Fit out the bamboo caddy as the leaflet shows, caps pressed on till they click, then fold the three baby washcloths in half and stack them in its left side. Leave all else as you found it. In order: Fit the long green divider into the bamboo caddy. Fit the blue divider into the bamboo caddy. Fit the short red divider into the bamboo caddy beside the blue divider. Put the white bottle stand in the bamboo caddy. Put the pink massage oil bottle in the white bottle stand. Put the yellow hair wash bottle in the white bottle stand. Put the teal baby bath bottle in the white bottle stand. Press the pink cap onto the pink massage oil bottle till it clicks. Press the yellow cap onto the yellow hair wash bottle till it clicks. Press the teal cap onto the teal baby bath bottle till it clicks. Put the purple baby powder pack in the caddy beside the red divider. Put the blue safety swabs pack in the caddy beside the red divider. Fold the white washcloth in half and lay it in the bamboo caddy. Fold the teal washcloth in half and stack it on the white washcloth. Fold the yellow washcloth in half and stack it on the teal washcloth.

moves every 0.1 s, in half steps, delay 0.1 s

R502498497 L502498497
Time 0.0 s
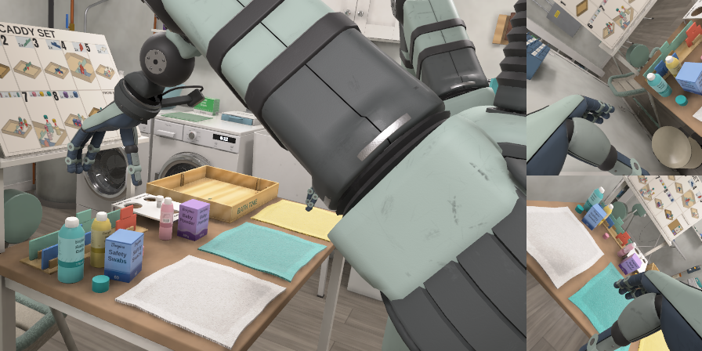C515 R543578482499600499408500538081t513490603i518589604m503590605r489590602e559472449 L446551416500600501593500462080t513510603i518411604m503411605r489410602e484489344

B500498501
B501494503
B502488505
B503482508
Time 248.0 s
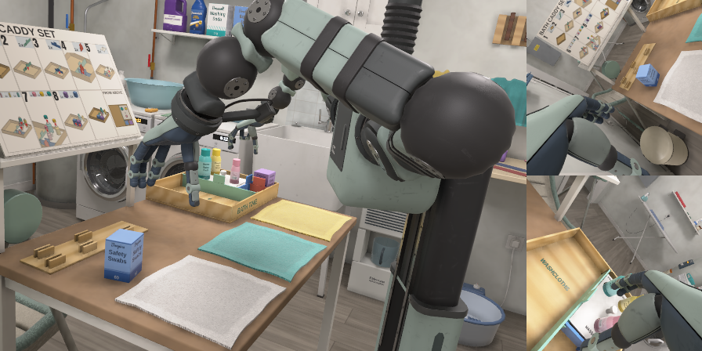C515 R489576608500600500408500538076t513495604i520583605m505584605r492534556e514475563 L471551403500600500578500437080t513510603i518411604m503411605r489410602e542512349

R455496434500496500500
R456500432500496500500
R459500432500496500500
R460500430500496500500
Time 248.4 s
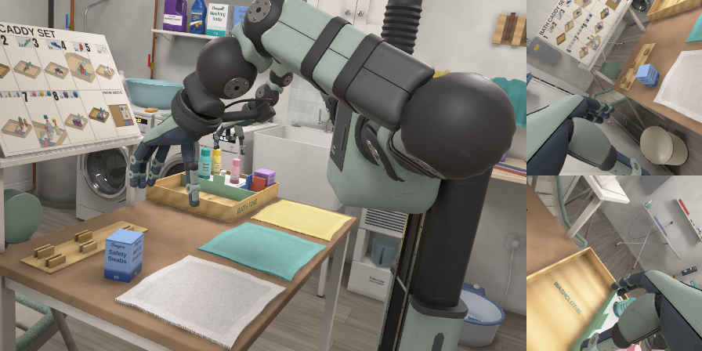C515 R478575594500600501407500535076t513495604i520583605m505584605r492534556e508472550 L471551403500600500578500437080t513510603i518411604m503411605r489410602e542512349

R460500430499496502500
R459500432499496502500
R461502433500496500500
R459502432500496500500
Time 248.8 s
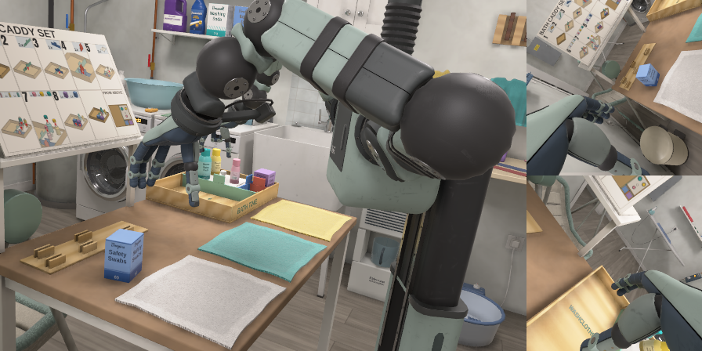C515 R469575579500600500406500533076t513495604i520583605m505584605r492534556e504472536 L471551403500600500578500437080t513510603i518411604m503411605r489410602e542512349

R460500430500496500500
R463500429500496500500
R466502429499496502500
R471502427499496502500e511496453
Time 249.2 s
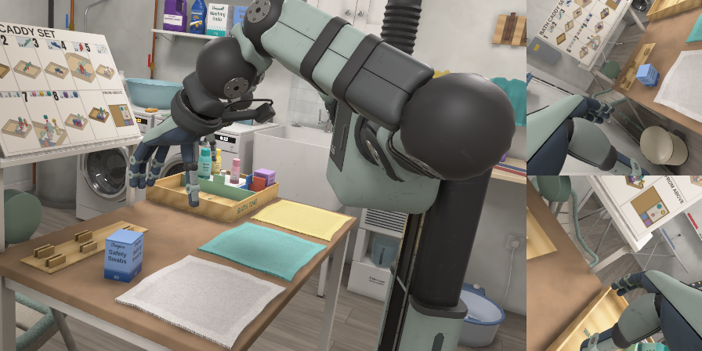C515 R460576563500600501405500530076t513495604i520583605m505584605r492534556e502474520 L471551403500600500578500437080t513510603i518411604m503411605r489410602e542512349

R477500426500496500500t500499500e523486469
R482498424500496500500e525484473
R483500423500496500500e521488476
R483502423500496500500e518490481
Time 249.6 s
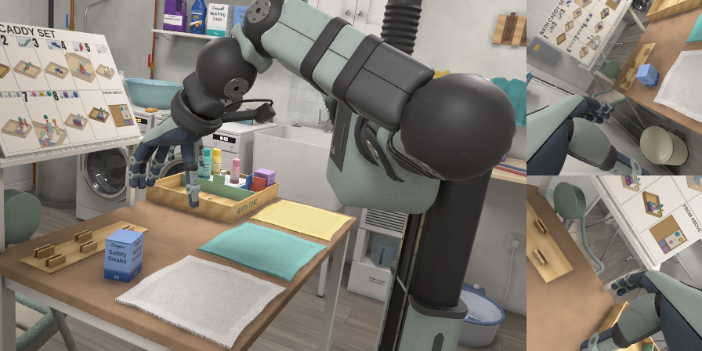C515 R455576547500600501404500527076t513495604i520583605m505584605r492534556e506472512 L471551403500600500578500437080t513510603i518411604m503411605r489410602e542512349

R483500423499496502500i500501500e516494484
R483500423499496502500e512494488
R485500424500496500500e507496492
R485500424500496500500e503500495
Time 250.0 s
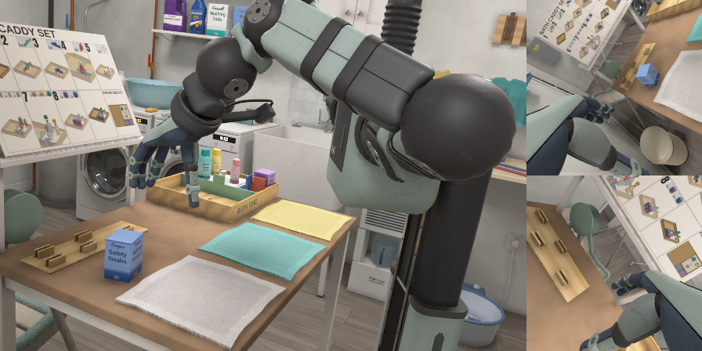C515 R451576529500600501403500524077t513494604i520584605m505584605r492534556e510470508 L471551403500600500578500437080t513510603i518411604m503411605r489410602e542512349

R485502424500496500500m500501500e498504499
R483502423500496500500e493506500
R483500423498496499500e488510500
R483500423497496501500e484512500
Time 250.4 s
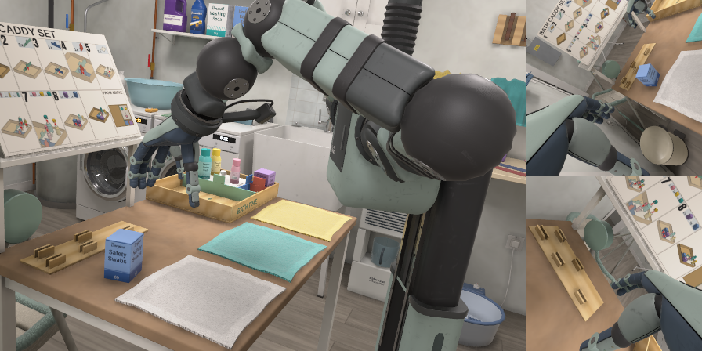C515 R447577512500600501402500521078t513494604i520585605m505584605r492534556e510470507 L471551403500600500578501437080t513510603i518411604m503411605r489410602e542512349

R485502424499496502500e478516501
R487504425500496500500e474522501
R486506429500496500500e473526498
R488506437e474528494
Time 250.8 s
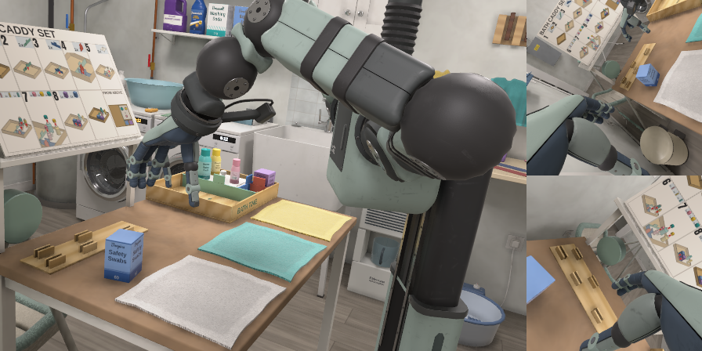C515 R443577495500600500402500518078t513494604i520585605m505585605r492534556e506473507 L471551403500600500578501437080t513510603i518411604m503411605r489410602e542512349

R491508448500498500500e476526493
R494510455e476528493
R493512456499498502500e476530493
R493514456499496502500e476532490
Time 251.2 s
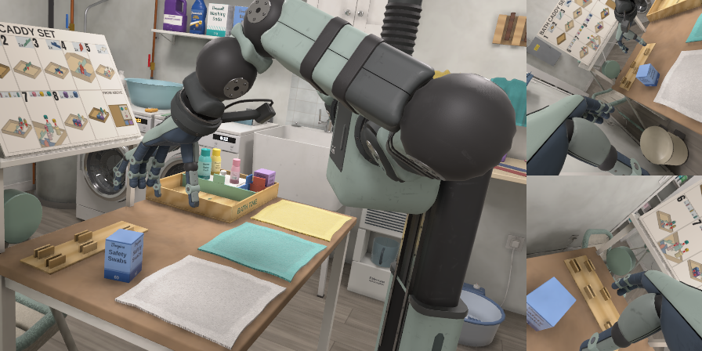C515 R440579482500600501401500517078t513494604i520585605m505585605r492534556e501478506 L471551403500600500578501437080t513510603i518411604m503411605r489410602e542512349

R495516457e477534488
R496518467500498500500e476536493
R497518477e478534498
R498520487e479530499
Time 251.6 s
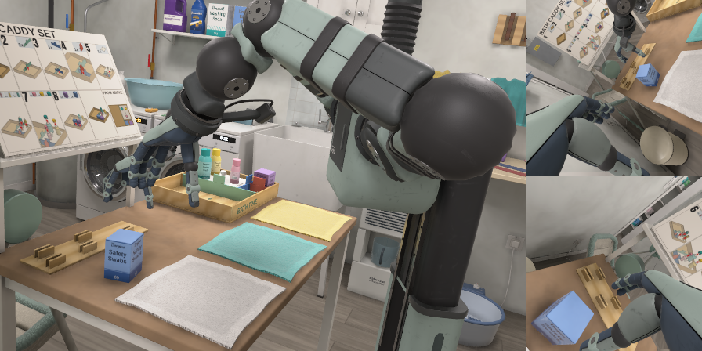C515 R438583473500600501401500515078t513494604i520585605m505585605r492534556e496485504 L471551403500600500578500437080t513510603i518411604m503411605r489410602e542512349

R501524494e482528499
R501522498e486526501
R502520501e486524504
R502516501e486522504
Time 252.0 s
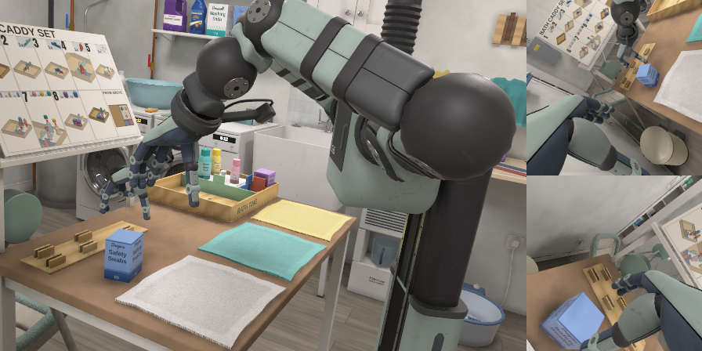C515 R438588471500600501401500514078t513494604i520585605m505585605r492534556e492491505 L471551403500600500578500437080t513510603i518411604m503411605r489410602e542512349

R502512501e488518505
R502506504
hold
hold
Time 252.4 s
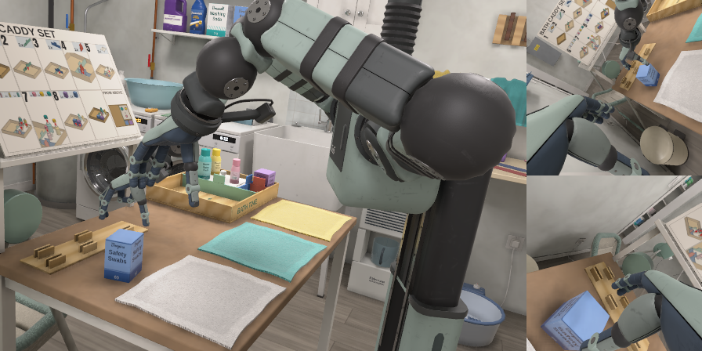C515 R438591471500600500401500514078t513494604i520585605m505585605r492534556e490494506 L471551403500600500578501437080t513510603i518411604m503411605r489410602e542512349

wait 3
R502500504
hold
R502500504
hold
hold
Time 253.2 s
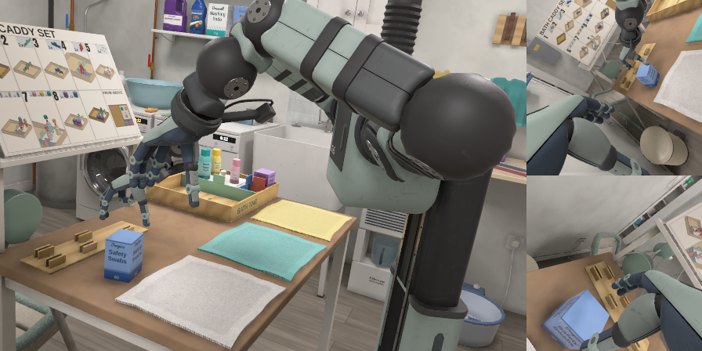C515 R438591471500600500401500514078t513494604i520585605m505585605r492534556e490494506 L471551403500600500578501437080t513510603i518411604m503411605r489410602e542512349

R502502501
R502506501i500499500m500499500
R503512502
R503516502t500501500
R502518501
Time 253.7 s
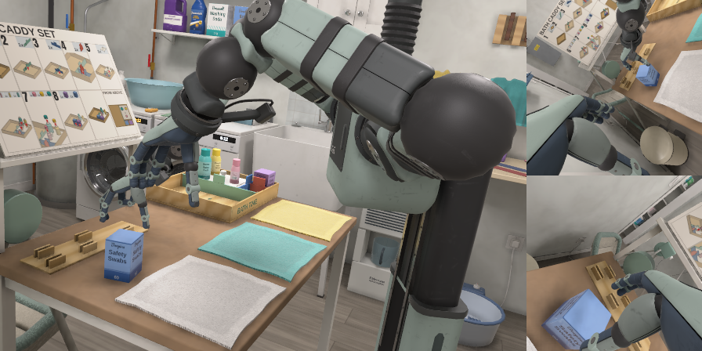C515 R438593471500600500401500514077t513494604i520584605m505584605r492534556e490495506 L471551403500600500578501437080t513510603i518411604m503411605r489410602e542512349

R502518501
R503520502i500499500m500499500
R502520501t500501500
R502520501t500505501i500498501m500498500
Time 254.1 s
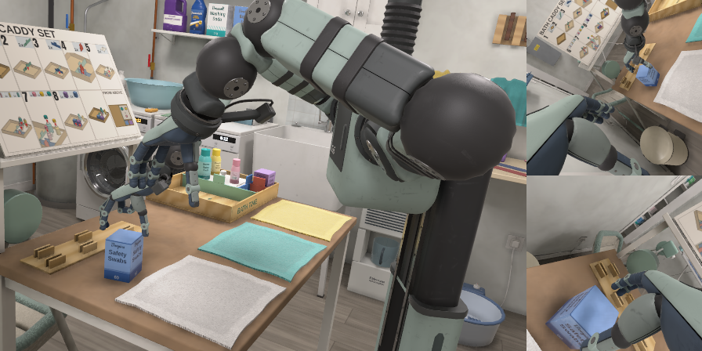C515 R438597471500600501401500514075t513495604i520583605m505584605r492534556e489498505 L471551403500600500578501437080t513510603i518411604m503411605r489410602e542512349

R502520501t500501500i500499500e489526503
R502518501
R503516502
R502512501
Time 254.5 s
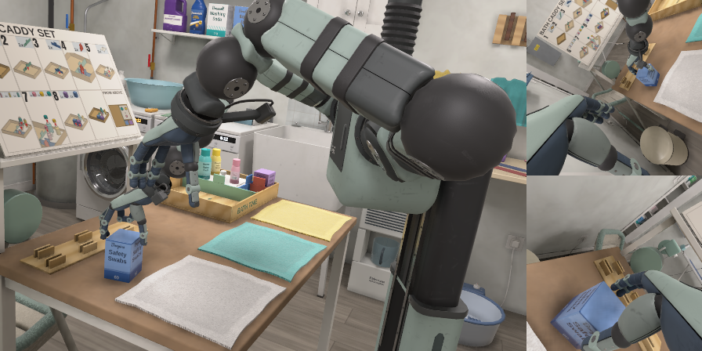C515 R438602470500600501401500515072t513497605i520581606m505582605r492534556e487503505 L471551403500600500578501437080t513510603i518411604m503411605r489410602e542512349

R502510501
hold
R503500502
hold
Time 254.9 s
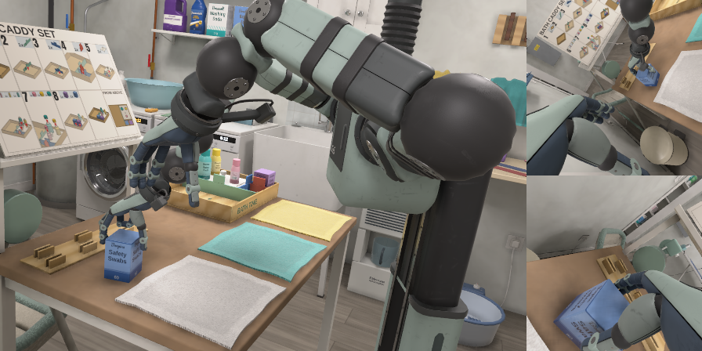C515 R438604470500600500401500514072t513497605i520582605m505582605r492534556e487504504 L471551403500600500578501437080t513510603i518411604m503411605r489410602e542512349

hold
Rt500502500i500498500m500498500
Rt500505500i500495500m500495500
hold
Rt500505500i500495500m500495500
Rt500505500i500495500m500495500
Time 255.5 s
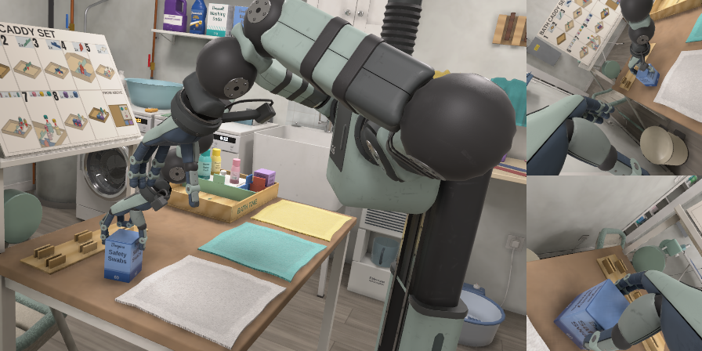C515 R438604470500600500401500514063t513501605i520577605m505577605r492534556e487504504 L471551403500600500578501437080t513510603i518411604m503411605r489410602e542512349

Rt500505500i500495500m500495500
Rt500504500i500495500m500495500
Rt500504500i500495500m500495500
Rt500499500i501500500m500495500
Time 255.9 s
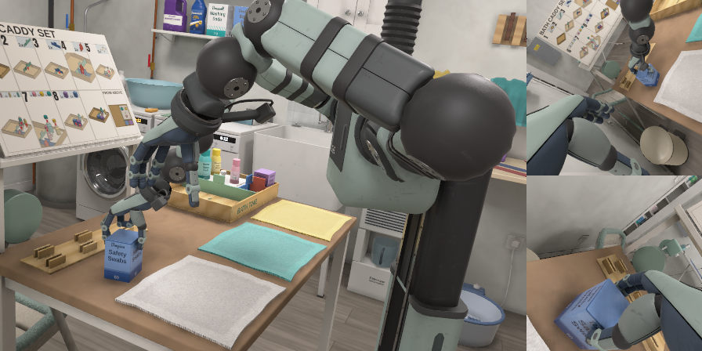C515 R438604470500600500401500514054t513505605i520572605m505572605r492534556e487504504 L471551403500600500578501437080t513510603i518411604m503411605r489410602e542512349

Rt500505500i500498500m500498500
Rt500515499i499494500m500495499r500500498
Rt501525497i499489499m500491498
Rt501524497i499489499m500490498r500500497
Rt502525496i499487498m500488497
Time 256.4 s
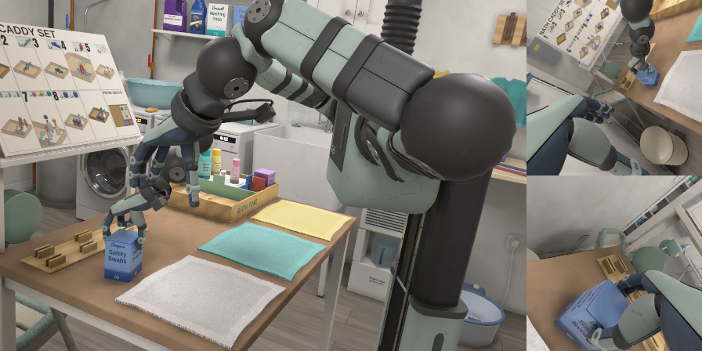C515 R438604470500600500401500514050t513508604i520570605m505570605r492534554e487504504 L471551403500600500578501437080t513510603i518411604m503411605r489410602e542512349

Rm500487497r500500498
Rr500500498
Rm500488498r500500498
R502496501
R502488504r500500498
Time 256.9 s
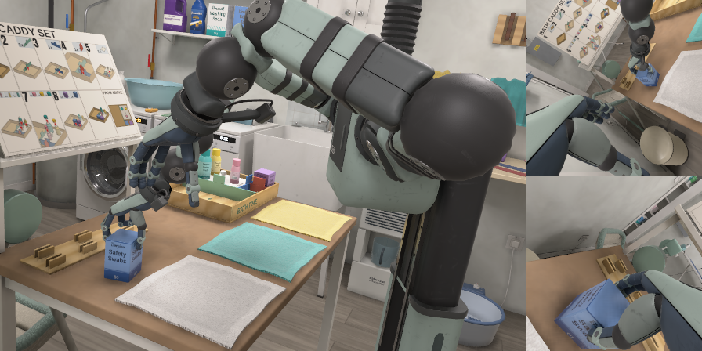C515 R438604470500600500401500514049t513508605i520570605m505570605r492534551e487504504 L471551403500600500578501437080t513510603i518411604m503411605r489410602e542512349

R502478504
R501466505498502499500
R501458505t501524496r500501498
R503452506
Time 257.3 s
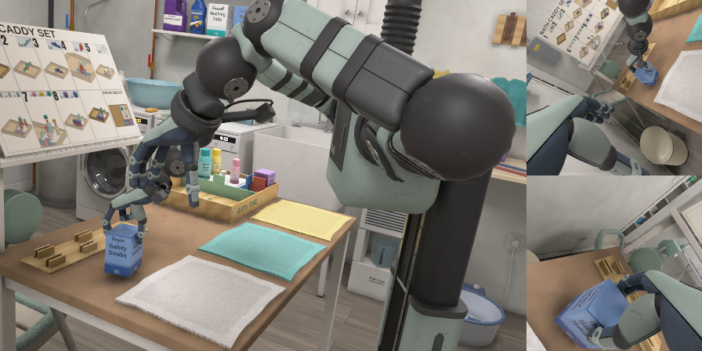C515 R438600471500600500401500515049t513508605i520570605m505570605r492534549e487501505 L471551403500600500578501437080t513510603i518411604m503411605r489410602e542512349

R505448508
R502446508
R504446514500502500500r500501499
R507450527
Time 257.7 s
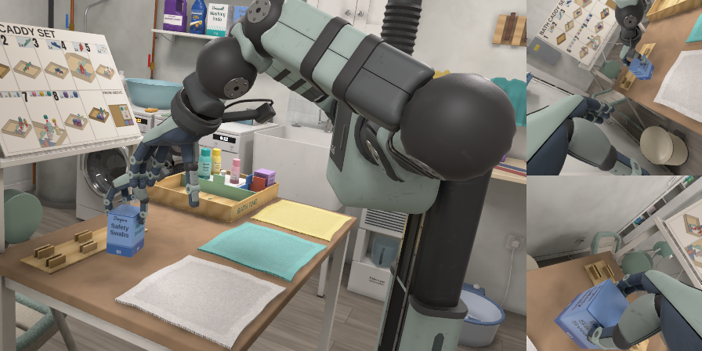C515 R438589472500600500401500515049t513508605i520570605m505570605r492535547e490493508 L471551403500600500578501437080t513510603i518411604m503411605r489410602e542512349

R510458543500502500500
R513474561500504500500
R516486575500504500500
R520492579500504500500
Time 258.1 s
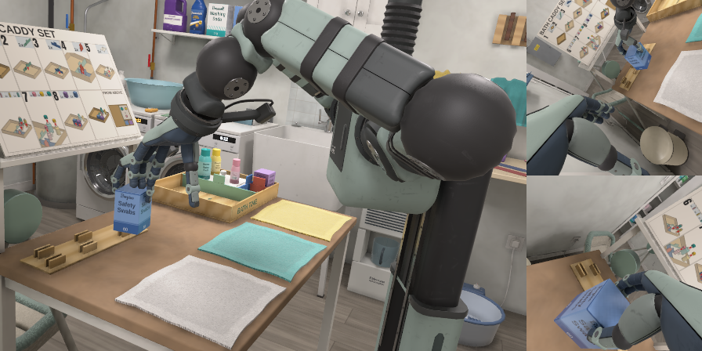C515 R440580480500600500402500517049t513508605i520570605m505570605r492536547e493485516 L471551403500600500578501437080t513510603i518411604m503411605r489410602e542512349

R520494579500504500500
R519496581500504500500e507490567
R519494578500504500500
R518496580501504498500
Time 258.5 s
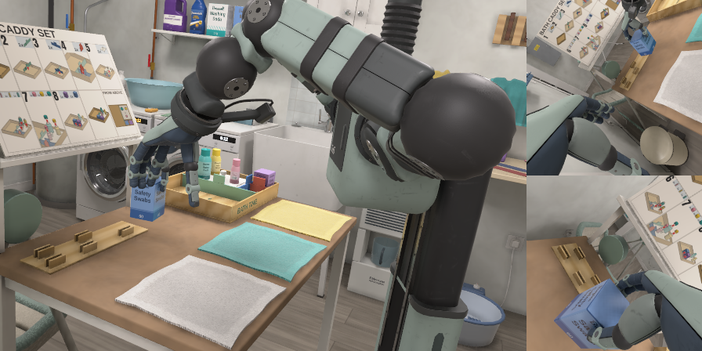C515 R444579497500600500402500520049t513508605i520570605m505570605r492536547e495481530 L471551403500600500578501437080t513510603i518411604m503411605r489410602e542512349

R518494580500504500500
R520494579500504500500
R520494579500504500500
R520496579500504500500
